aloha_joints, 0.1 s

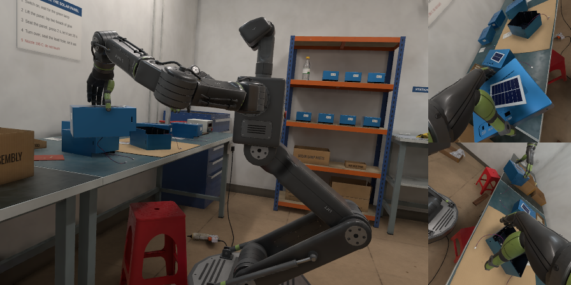R joints 84 64 -59 101 117 -87 -38, 419 -248 916, -1 0 -100, 17 99 0, 96, tips 15 -12 123, 21 106 124, 4 106 125, -13 107 122, -28 104 102. L joints 90 65 -66 90 105 -80 -23, 497 314 920, 0 -1 -100, -64 77 -1, 96, tips 15 24 116, 21 -120 115, 4 -118 118, -13 -118 116, -28 -111 98. Torso joints 231. Base. Camera -91 1260 965, 22 -97 -12, -97 -23 7
[1.565, 1.141, -1.148, 1.577, 1.839, -1.391, -0.409, 1.00, 0.015, 0.024, 0.116, 0.021, -0.120, 0.115, 0.004, -0.118, 0.118, -0.013, -0.118, 0.116, -0.028, -0.111, 0.098, 1.464, 1.117, -1.023, 1.768, 2.045, -1.527, -0.660, 1.00, 0.015, -0.012, 0.123, 0.021, 0.106, 0.124, 0.004, 0.106, 0.125, -0.013, 0.107, 0.122, -0.028, 0.104, 0.102, 0.231, 0.000, 0.000, 0.000]

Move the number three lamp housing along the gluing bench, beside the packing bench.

[1.470, 1.152, -1.142, 1.536, 1.902, -1.376, -0.622, 1.00, 0.012, 0.018, 0.118, 0.021, -0.117, 0.117, 0.004, -0.111, 0.120, -0.013, -0.110, 0.118, -0.028, -0.111, 0.098, 1.464, 1.117, -1.023, 1.768, 2.045, -1.527, -0.661, 1.00, 0.015, -0.012, 0.123, 0.021, 0.106, 0.124, 0.004, 0.106, 0.125, -0.013, 0.107, 0.122, -0.028, 0.104, 0.102, 0.231, 0.000, 0.000, 0.000]
